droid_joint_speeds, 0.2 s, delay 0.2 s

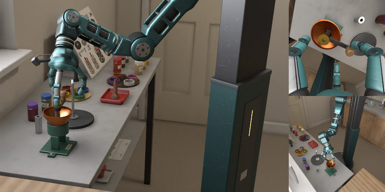R joints -57 33 87 36 -98 127, 295 444 186, 0 -1 -100, 52 -85 0, 105, tips 0 -82 152, 43 25 152, -45 26 153. Torso joints 751. Base. Camera -842 1385 774, 59 -71 -38, -76 -65 4

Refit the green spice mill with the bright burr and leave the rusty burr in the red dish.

[-0.03, 0.23, -0.43, 0.16, -0.24, -0.61, 0.44, 0.000, 0.000, 0.000, -0.014, -0.008, 0.000, 0.022, -0.013, 0.000, 0.000, 0.000, 0.000, 0.00]
